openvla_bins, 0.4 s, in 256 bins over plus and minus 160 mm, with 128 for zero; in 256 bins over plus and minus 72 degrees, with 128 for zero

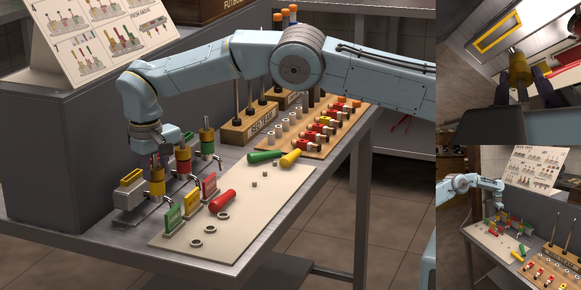R -143 59 1491, 4 92 39, 73 -29 62, 36. Base. Camera 741, -4 -92 -39

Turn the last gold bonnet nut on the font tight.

125 124 138 132 206 162 92 128 128 128
